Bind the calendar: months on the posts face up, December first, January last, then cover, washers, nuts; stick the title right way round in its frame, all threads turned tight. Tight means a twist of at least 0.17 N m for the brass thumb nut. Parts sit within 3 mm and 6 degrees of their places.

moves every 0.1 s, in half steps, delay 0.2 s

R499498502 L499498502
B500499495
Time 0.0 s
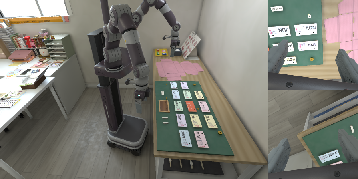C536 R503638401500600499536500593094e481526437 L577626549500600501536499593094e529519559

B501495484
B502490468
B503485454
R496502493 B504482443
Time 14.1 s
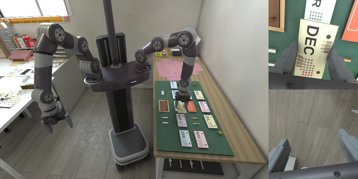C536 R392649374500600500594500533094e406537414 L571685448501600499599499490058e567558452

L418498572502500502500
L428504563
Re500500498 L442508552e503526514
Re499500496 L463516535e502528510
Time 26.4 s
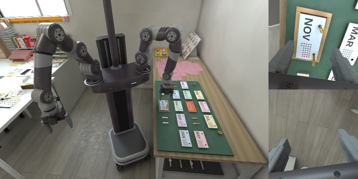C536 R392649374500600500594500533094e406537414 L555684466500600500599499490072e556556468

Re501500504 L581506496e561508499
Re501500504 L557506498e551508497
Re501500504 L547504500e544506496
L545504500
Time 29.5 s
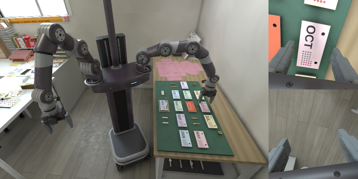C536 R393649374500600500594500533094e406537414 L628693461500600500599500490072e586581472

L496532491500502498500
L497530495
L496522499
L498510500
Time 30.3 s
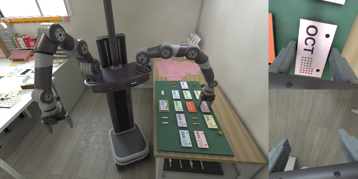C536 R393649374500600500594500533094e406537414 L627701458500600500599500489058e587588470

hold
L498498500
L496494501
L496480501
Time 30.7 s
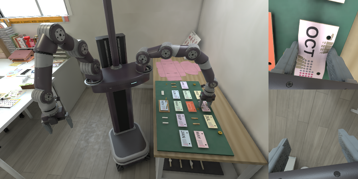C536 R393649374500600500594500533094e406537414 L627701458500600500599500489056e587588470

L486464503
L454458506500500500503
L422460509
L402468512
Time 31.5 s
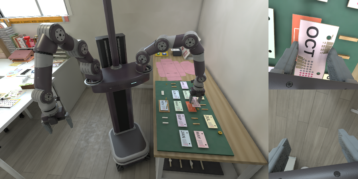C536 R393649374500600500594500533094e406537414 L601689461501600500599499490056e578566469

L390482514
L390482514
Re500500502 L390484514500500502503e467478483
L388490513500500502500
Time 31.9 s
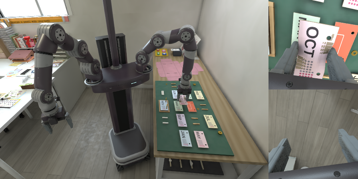C536 R393649374500600500594500533094e406537414 L577685464501600500599499490056e570558467

L394496511
L407502513500502502497
L425508511
L454516506
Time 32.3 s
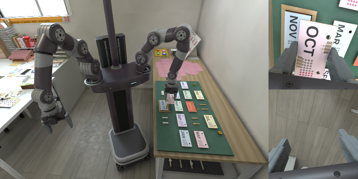C536 R392649374500600500594500533094e406537414 L554684466501600500599499489056e564557462

L480520504
L495512503
hold
hold
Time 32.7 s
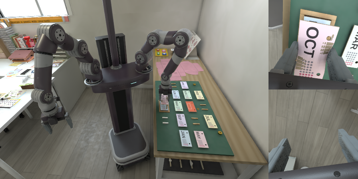C536 R393649374500600500594500533094e406537414 L548687467500600500599500489056e565562458

L500500502
L500506500
L500514500
L500516500
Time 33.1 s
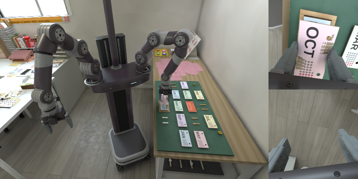C536 R392649374500600500594500533094e406537414 L548688467500600500599500489056e565563458

L500518500
L500528502
L500536502
L500534502
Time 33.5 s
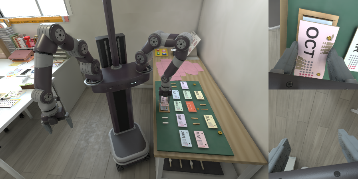C536 R392649374500600500594500533094e406537414 L548693467500600500599500489056e567569457

L498524502500500498516
L500512502
hold
hold
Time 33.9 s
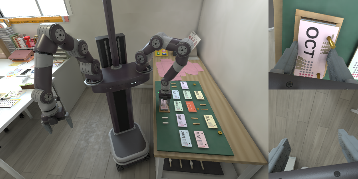C536 R393649374500600500594500533094e406537414 L548699467500600500599499489072e569575455

hold
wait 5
L500482502
L500462502
L502436498
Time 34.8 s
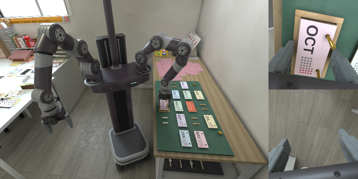C536 R393649374500600500594500533094e406537414 L548698467501600500599499489072e568574456

L509420486
L527442457500498502500
L547478428
L562494410
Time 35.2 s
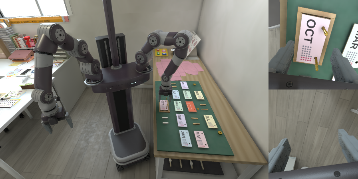C536 R392649374500600500594500533094e406537414 L550684464501600500599499489072e561558457

L563500408
L560508411498500500500
L555516418
L550526429
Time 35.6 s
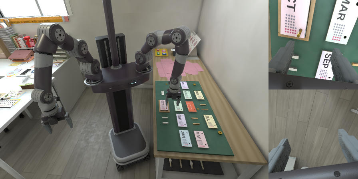C536 R393649373500600500594500533094e406537414 L563684445500600501599500490072e559558449

L539532444
L527528463
L516516480
L506506492
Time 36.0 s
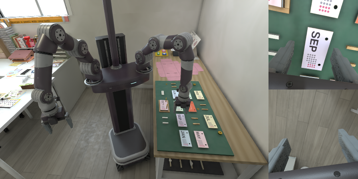C536 R392649374500600500594500533094e406537414 L573690431500600501599500490072e561566443

hold
hold
hold
L497514497
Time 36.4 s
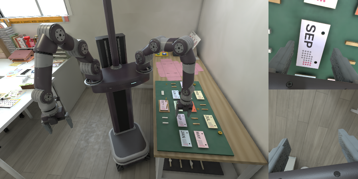C536 R392649374500600500594500533094e406537414 L574692429500600500599500490072e561567442

L496530493
L498538492
L499536496
L498522500
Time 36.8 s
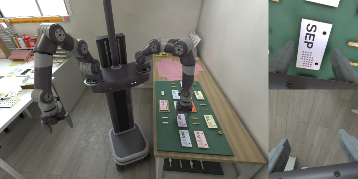C536 R392649374500600500594500533094e406537414 L574696427500600500599500490072e562572440

L498508502498500500486
L498500500
hold
L500498500500500500497
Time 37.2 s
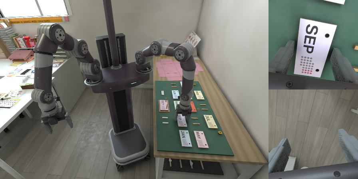C536 R393649374500600500594500533094e406537414 L574701427500600500599500490060e563575439

L500498500
hold
L500496502
L500482502
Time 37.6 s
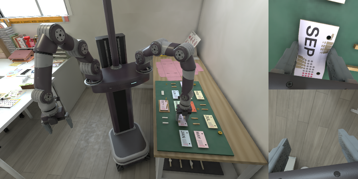C536 R392649374500600500594500533094e406537414 L574701427500600500599500490056e563575439

L497464505
L491438514500500500503
L482422529
L465436555
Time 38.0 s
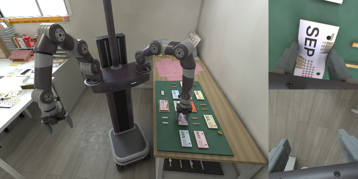C536 R393649374500600500594500533094e406537414 L573695427500600500599500490056e561568441

L452462580500500500497
L445484592
L443496593
L441502595
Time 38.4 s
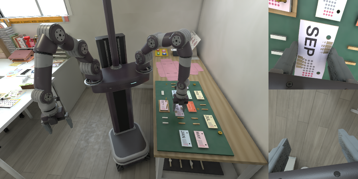C536 R392649374500600500594500533094e406537414 L565683440501600499599499490056e557556450

L443502593502500500500
L450504581
L458508569502500500503
L475516543e524526515
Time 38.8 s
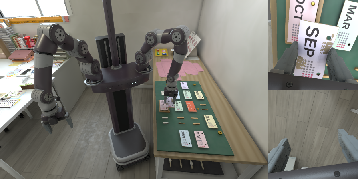C536 R393649374500600500594500533094e406537414 L553684460500600499599499490056e560557457

L490520519502500502497e520528500
L497512505e509516496
Le503504497
hold
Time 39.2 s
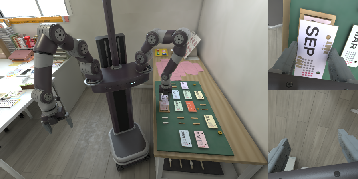C536 R392649374500600500594500533094e406537414 L548687467500600500599500490056e564562459

hold
L500500502
hold
hold
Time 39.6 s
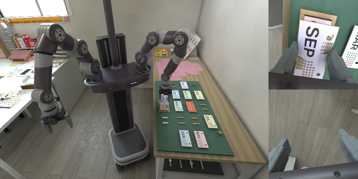C536 R392649374500600500594500533094e406537414 L548687467500600500599500490056e563562459

hold
L500506502
L500512500
L500516500
L500516502
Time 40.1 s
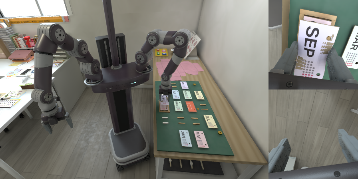C536 R392649374500600500594500533094e406537414 L548688467500600500599500490056e564564458

L500526502
L500534502
L498530502
L500522502500500498516
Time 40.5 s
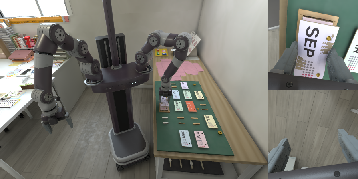C536 R392649374500600500594500533094e406537414 L549694467500600500599500490056e567570457

L500512502
hold
hold
hold
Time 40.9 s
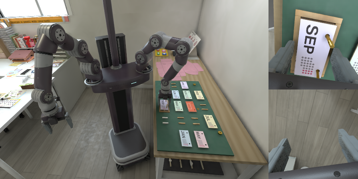C536 R393649374500600500594500533094e406537414 L549698467500600500599500490072e567574456

hold
L498484500
L500464500
L503440503
L510426510
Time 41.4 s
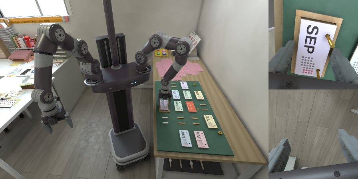C536 R393649374500600500594500533094e406537414 L549695467501600500599499490072e566570457

L539446528
L572478545498500502500
L588496554
L593500557
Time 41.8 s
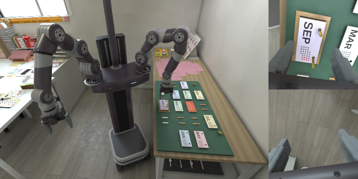C536 R392649374500600500594500533094e406537414 L554683471501600500599499489072e566557470

L590504556
L586510553
L576514547
Re500500502 L566514540e538518534
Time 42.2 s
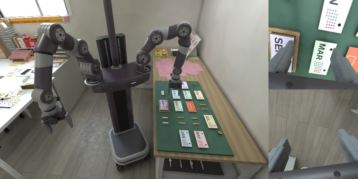C536 R393649374500600500594500533094e406537414 L574684482499600499599501489072e572558485

L561512535
L550510530
L536508523
L529506518
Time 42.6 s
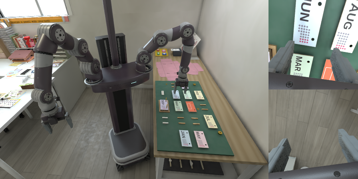C536 R393649374500600500594500533094e406537414 L588688490499600500599501489072e579561491

L528506516
L529506520
L536508525
L548510530
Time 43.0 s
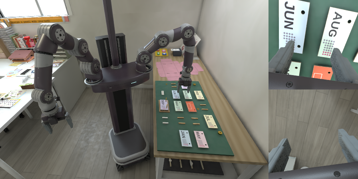C536 R392649374500600500594500533094e406537414 L595690494500600500599500489072e581564495

L545508527
L531504518
L515502511
R498500500
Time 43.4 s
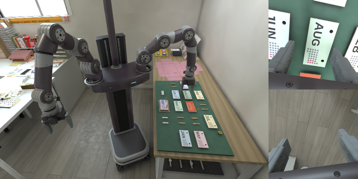C536 R393649374500600500594500533094e406537414 L605692500500600500599500489072e583568498

hold
hold
hold
hold
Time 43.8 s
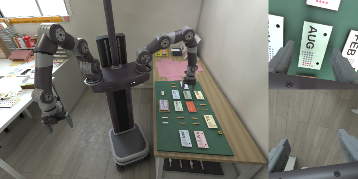C536 R393649374500600500594500533094e406537414 L606692501500600500599500489072e583569499

L501514494
L502530489
L500536490
L501534494
L499524496
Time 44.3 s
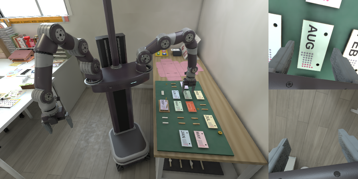C536 R393649374500600500594500533094e406537414 L606696499500600500599500489072e585574497

L498508498500500498485
L498500498
hold
hold
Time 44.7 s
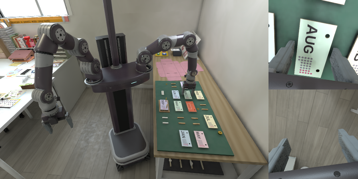C536 R393649374500600500594500533094e406537414 L606701498500600500599500490058e586576497

hold
hold
L498496500
L498482498
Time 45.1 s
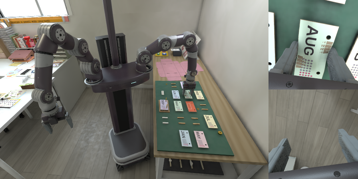C536 R393649374500600500594500533094e406537414 L606701498500600500599500489058e586576497

L491466496
L465456483
L437454467
L419460457
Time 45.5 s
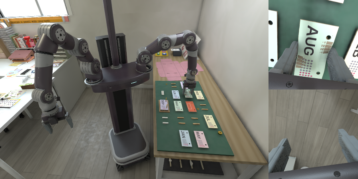C536 R393649374500600500594501533094e406537414 L605696497501600500599499489058e583570496

L409468451
Re500500498 L407472449e441468458
L407472449498500502500
L405476450
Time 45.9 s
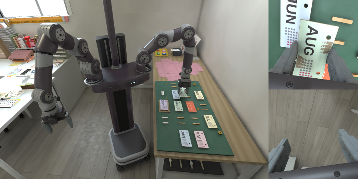C536 R393649374500600499594501533094e406537414 L587688487501600500599499489058e575560487

L404480448
L407488449
L407496449
L416504455
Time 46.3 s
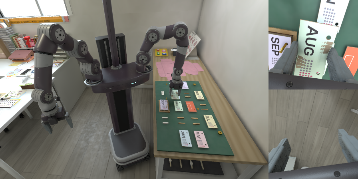C536 R392649374500600500594501533094e406537414 L566683476501600500599499489058e561556476

L432508464
L456514479
L480518492
L493514497
